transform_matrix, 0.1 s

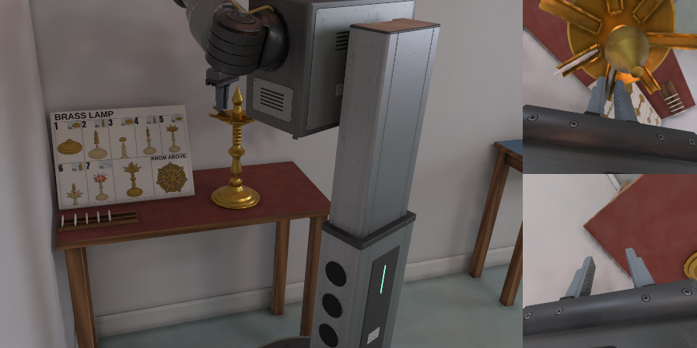R 466 -362 866, 31 -8 -95, -61 75 -26, 46. L 504 -55 1006, 3 1 -100, -28 96 0, 14. Base. Camera -706 910 1496, 66 -62 -42, -67 -74 4
right matrix: -0.731 -0.610 0.306 0.466 -0.657 0.750 -0.076 -0.362 -0.183 -0.256 -0.949 0.866; gripper: 0.046
left matrix: -0.961 -0.275 0.029 0.504 -0.275 0.961 0.009 -0.055 -0.031 0.001 -1.000 1.006; gripper: 0.014
base: 0.000 0.000 0.000

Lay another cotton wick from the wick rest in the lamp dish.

left matrix: -0.942 -0.335 0.038 0.506 -0.334 0.942 0.011 -0.045 -0.040 -0.002 -0.999 1.034
